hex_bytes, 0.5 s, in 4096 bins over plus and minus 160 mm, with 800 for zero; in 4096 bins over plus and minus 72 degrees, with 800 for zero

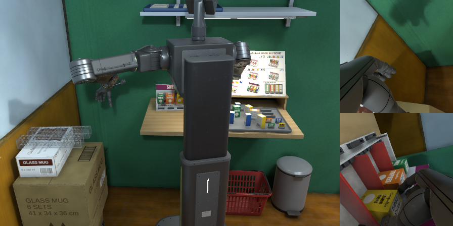R 67 720 1986, -10 86 50, -99 -10 -3, 25, tips 13 14 105, 13 65 105, 5 37 53, -8 36 47, -18 35 43. L -352 621 1573, 0 100 0, 60 0 -80, 81, tips 13 10 103, 18 -89 104, 3 -90 105, -11 -90 102, -24 -88 86. Base. Camera 802, 0 40 92, 100 0 0

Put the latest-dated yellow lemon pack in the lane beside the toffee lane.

800800800800800800A6A7F072681D7EF8D781E800800800800800800800800800800800800800800800000800800800800800800800800800800800800800800800800800800
